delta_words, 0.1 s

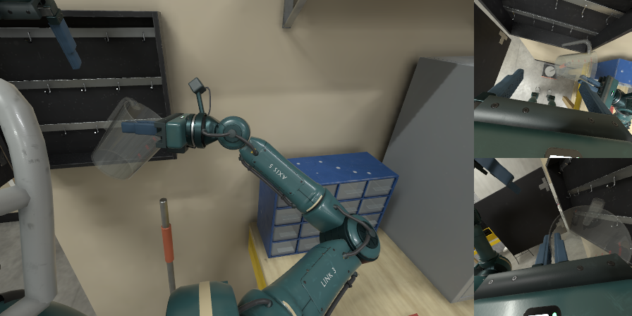R -211 190 452, -99 -1 10, 10 19 98, 8. L -324 61 411, -7 91 42, 98 0 18, 110. Camera 418, 0 50 87, 100 -1 0

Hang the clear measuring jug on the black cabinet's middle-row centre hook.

R left 46 up 5 away 13 tipaway 3 ccw 4 tipleft 4 close 8 L right 0
